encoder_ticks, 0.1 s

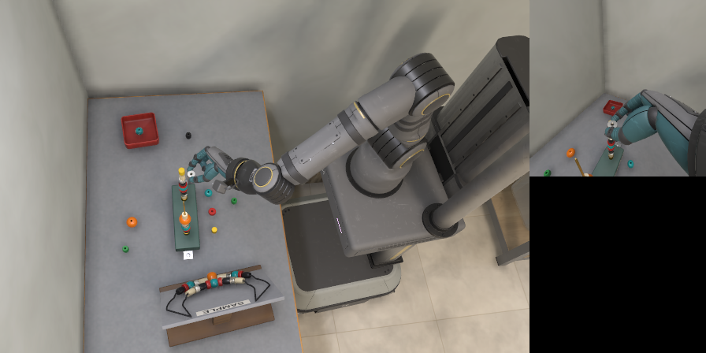R joints -21 7 -5 119 112 -51 -14, 516 -10 1001, 67 0 -74, 0 -100 0, 4, tips 13 28 105, 14 51 106, 6 37 53. Torso joints 510. Base. Camera 570 431 1959, -19 -38 -90, -97 22 11
1810,2124,1996,3405,3317,1468,1889,4,13,28,105,14,51,106,6,37,53,510,0,0,2048

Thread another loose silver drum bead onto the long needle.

1781,2171,2028,3292,3376,1394,1841,0,14,39,101,15,40,102,5,37,53,510,0,0,2048
